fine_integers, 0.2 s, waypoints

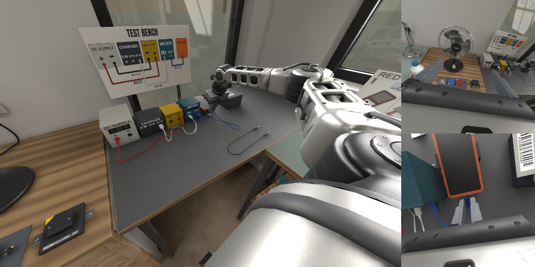R 553 -490 53, 32 -4 -95, -13 -99 0, 12. L 208 369 437, 92 -26 -29, -27 -96 2, 110. Base. Head -39 41. Camera 104 -52 423, 59 -47 -66, -63 -78 0
55337,-48962,5262,30705,-1996,5137,1197,20786,36854,43694,23742,-3081,17540,11000,0,0,0,-6752,7190

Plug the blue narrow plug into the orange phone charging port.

56336,-48994,5262,30644,-1997,5413,0,20984,36762,43672,23754,-3082,17524,11000,-12,4,-1,-6727,7181
